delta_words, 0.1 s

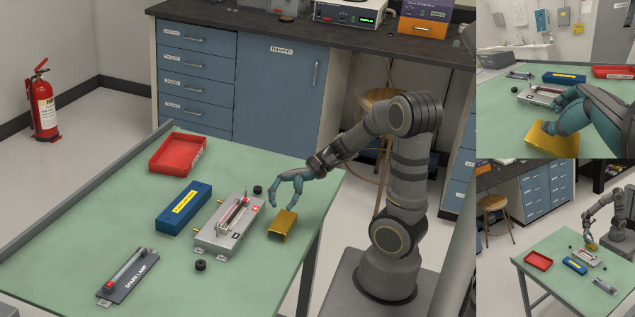R 148 765 1102, -29 67 -68, -92 0 39, 26, tips 13 20 105, 18 58 106, 4 58 106. Base. Camera 842, 3 50 86, 100 -5 0

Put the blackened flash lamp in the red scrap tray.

R left 27 up 9 near 1 tipaway 11 tipright 5 close 6t500502499i500496499m500497500 B500500500
